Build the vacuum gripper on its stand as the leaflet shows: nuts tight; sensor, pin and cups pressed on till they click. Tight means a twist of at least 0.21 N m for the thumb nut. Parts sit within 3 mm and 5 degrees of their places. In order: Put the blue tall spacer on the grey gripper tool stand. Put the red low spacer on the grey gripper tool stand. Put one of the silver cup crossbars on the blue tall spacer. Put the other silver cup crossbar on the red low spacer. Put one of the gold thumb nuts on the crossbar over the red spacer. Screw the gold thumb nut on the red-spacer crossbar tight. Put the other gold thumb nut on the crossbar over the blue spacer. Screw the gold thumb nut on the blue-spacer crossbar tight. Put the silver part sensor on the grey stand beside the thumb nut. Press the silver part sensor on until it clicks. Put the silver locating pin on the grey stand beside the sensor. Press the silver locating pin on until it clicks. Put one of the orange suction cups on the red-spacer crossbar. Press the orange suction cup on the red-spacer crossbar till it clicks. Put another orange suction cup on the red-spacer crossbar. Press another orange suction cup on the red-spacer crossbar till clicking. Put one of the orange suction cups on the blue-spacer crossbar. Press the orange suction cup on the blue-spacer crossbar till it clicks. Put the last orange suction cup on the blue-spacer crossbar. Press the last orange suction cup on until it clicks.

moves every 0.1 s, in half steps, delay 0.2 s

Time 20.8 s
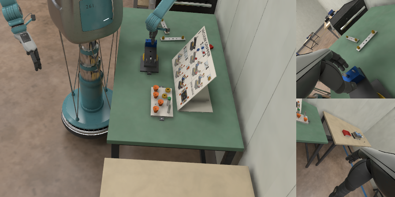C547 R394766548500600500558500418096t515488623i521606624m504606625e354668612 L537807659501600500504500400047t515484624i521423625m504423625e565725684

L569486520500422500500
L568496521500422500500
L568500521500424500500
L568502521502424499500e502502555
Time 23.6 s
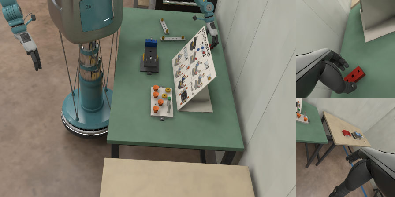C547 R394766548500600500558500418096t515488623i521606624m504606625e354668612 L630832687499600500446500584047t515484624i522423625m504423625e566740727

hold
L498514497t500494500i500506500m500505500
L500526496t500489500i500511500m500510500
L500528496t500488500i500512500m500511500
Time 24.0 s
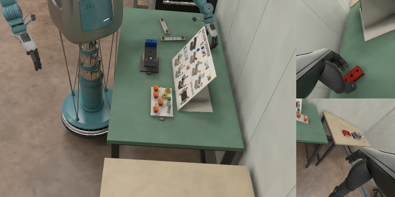C547 R394766548500600500558500418096t515488623i521606624m504606625e354668612 L630832686500600500446500584047t515484624i522423625m504423625e566741726

L499522498t500498500i500502500m500500501
L499512498t501490498i499506498m500502499
Lt502479494i499513496m500505498
L500502500t503472490i499518494m500509497
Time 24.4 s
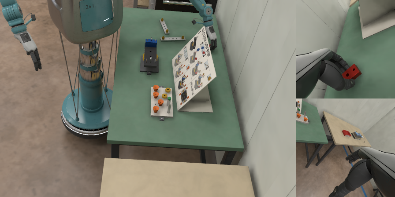C547 R394766548500600500558500418096t515488623i521606624m504606625e354668612 L630838686500600500447500584030t515476624i522432626m504430625e565746723

Lt503475491
L500500500t503474490i499520493m500510497
L500494500i499520494
L502470499
L502438499t502474491m501509497
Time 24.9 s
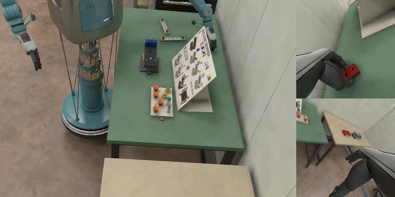C547 R394766548500600500558500418096t515488623i521606624m504606625e354668612 L630838686500600500447500585024t515472624i521433625m504432625e565746722

L500402500
L498378501t502476492i500518494m501508497e489428569
L498366501t502478493i500516495m500507498e481444574
L501362502t502479493i499515495e477464567
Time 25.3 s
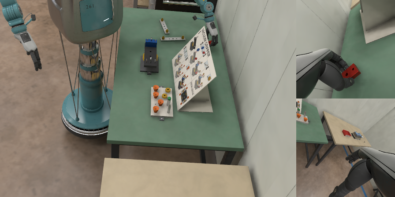C547 R394766548500600500558500418096t515488623i521606624m504606625e354668612 L630826685500600500447500585024t515472624i521434625m504433625e566736729

L500362500t502480494i499514496m500506498
L497364499500504500500t502481495i499513496
L483372487500522500500
L464386475501542502500
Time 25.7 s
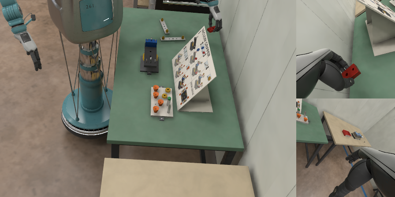C547 R394766548500600500558500418096t515488623i521606624m504606625e354668612 L630798685500600500447500585025t515473624i521434625m504432625e561727743

L444414461501562502500t502481494
L432440452501576502500t502482494
L427462447501582502500
L427474447499582503500t502481494
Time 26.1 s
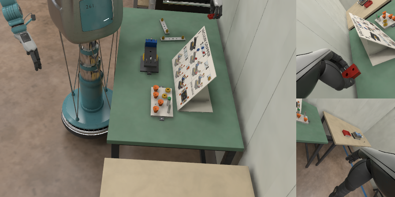C547 R394766548500600500558500418096t515488623i521606624m504606625e354668612 L623774681501600500471500596025t515473624i521434625m504432625e560725745

L427484447499582503500t502478493i499515495m500507497
L426488446498584501500t502477493i499516495e519482442
L426494446498584501500e518478436
L426496446499582503500t502476492
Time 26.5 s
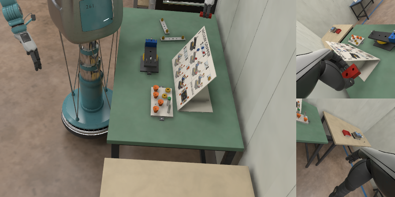C547 R394766548500600500558500418096t515488623i521606624m504606625e354668612 L608768671501600500528499596025t515473624i521434625m504433625e564722737

L427500447499582503500
L427504447501582502500
L428508449501580502500
L428510449501580502500e505488421
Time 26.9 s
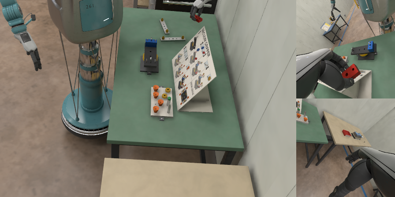C547 R394766548500600500558500418096t515488623i521606624m504606625e354668612 L593767660500600500578500563025t515473624i521434625m504433625e567719724

L428512449499580503500t503477493e499490419
L427514447498580501500e497492416
L428520449500578500500e493498413
L428520449500578500500t502478493i500515495m500507498
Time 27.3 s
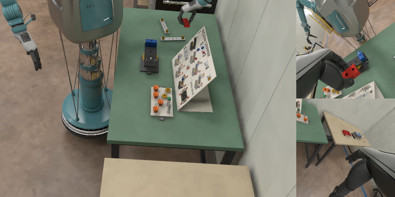C547 R394766548500600500558500418096t515488623i521606624m504606625e355668611 L578769649500600500600500509025t515473624i521434625m504433625e569717708

L430526451500580500500
L428528449500580500500
L428532449500578500500t502479494i499514496
L428536449500578500500e463506413
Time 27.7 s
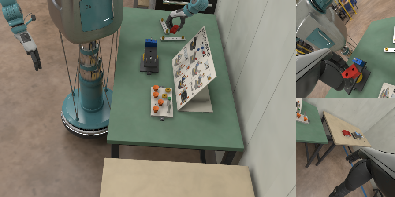C547 R394766548500600500558500418096t515488623i521606624m504606625e354668612 L563774638500600500588500452025t515473624i521434625m504432625e566717689

L428546449500580500500e452494410
L430556451500580500500t502480494m501506498
L432572452500576500500t502481494i500513496
L438586458500568500500
